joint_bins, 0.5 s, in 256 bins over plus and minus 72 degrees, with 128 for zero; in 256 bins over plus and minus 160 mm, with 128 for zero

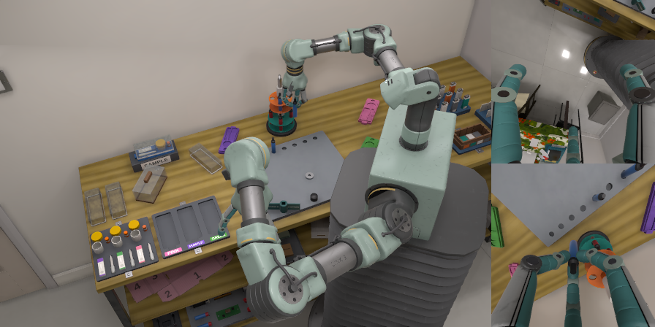R joints 90 68 -94 93 121 -103 84, 474 -452 205, 0 0 -100, 90 -44 0, 10, tips 0 -13 145, 12 7 145, -11 6 145. L joints 129 61 -91 120 -110 139 -80, 337 302 464, 0 0 -100, 0 -100 0, 142, tips 0 82 147, 71 -41 147, -71 -41 147. Torso joints 425. Base. Camera 30 933 1429, 30 -61 -73, -93 -36 -8

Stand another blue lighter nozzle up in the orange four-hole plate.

132 130 135 117 137 114 87 0 128 129 128 127 127 127 129 128 127 128 128 128 128 128 128 128 255 128 128 128 128 128 128 128 128 128 128 128 128 128
